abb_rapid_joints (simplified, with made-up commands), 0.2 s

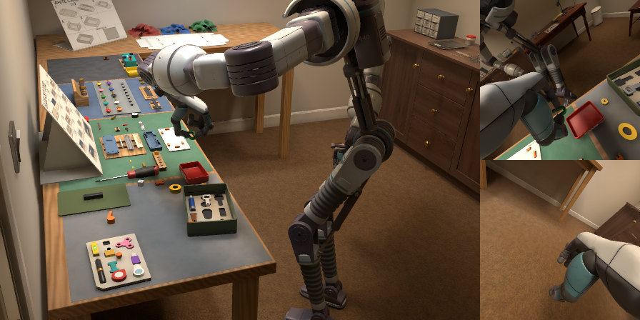R joints 11 63 -86 110 -23 -82 160, 74 -415 515, 0 -1 -100, 50 -86 1, 60, tips 21 18 153, 30 98 155, 6 98 154. L joints 91 94 -86 121 115 -90 -116, 360 468 975, 4 2 -100, 76 65 4, 8, tips 24 -38 133, 26 -76 135, 9 -56 79. Torso joints 501. Base. Camera -431 1791 1676, 38 -81 -45, -90 -43 2
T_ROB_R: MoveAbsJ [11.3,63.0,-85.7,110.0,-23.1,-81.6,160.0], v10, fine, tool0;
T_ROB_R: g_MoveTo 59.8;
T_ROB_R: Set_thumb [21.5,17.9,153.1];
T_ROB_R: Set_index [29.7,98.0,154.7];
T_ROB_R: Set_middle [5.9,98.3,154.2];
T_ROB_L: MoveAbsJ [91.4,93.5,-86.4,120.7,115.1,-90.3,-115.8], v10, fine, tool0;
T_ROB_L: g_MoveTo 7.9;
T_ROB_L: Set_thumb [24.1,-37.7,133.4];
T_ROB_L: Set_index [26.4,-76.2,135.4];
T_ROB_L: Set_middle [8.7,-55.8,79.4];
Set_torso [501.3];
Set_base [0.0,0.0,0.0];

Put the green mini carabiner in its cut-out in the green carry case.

T_ROB_R: MoveAbsJ [11.2,62.7,-85.9,109.5,-22.9,-81.5,159.9], v20, fine, tool0;
T_ROB_R: g_MoveTo 60.0;
T_ROB_R: Set_thumb [22.1,17.6,153.1];
T_ROB_R: Set_index [29.7,98.1,154.7];
T_ROB_R: Set_middle [5.9,98.4,154.3];
T_ROB_L: MoveAbsJ [96.0,98.9,-93.6,120.7,112.1,-93.2,-123.9], v300, fine, tool0;
T_ROB_L: g_MoveTo 0.0;
T_ROB_L: Set_thumb [24.5,-42.3,131.9];
T_ROB_L: Set_index [27.4,-72.4,134.1];
T_ROB_L: Set_middle [8.7,-55.8,79.5];
Set_torso [504.3];
Set_base [0.0,0.1,0.0];
